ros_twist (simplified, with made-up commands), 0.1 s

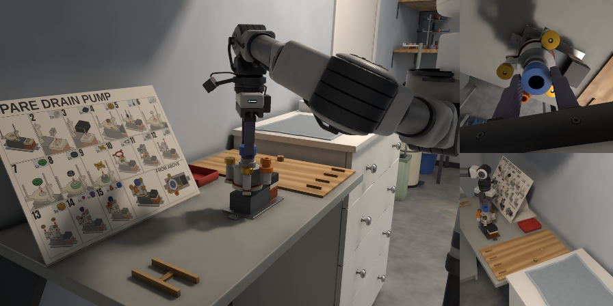R 615 17 150, 1 0 -100, 34 -94 0, 37. Base. Camera 419 858 363, 26 -93 -26, -96 -27 1

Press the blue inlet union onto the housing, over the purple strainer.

twist: {linear: {x: 0.002, y: -0.006, z: -0.016}, angular: {x: 0.00, y: 0.00, z: 0.00}}
gripper: {position: 0.028}
cmd_vel: {linear: {x: 0.000, y: 0.000}, angular: {z: 0.00}}
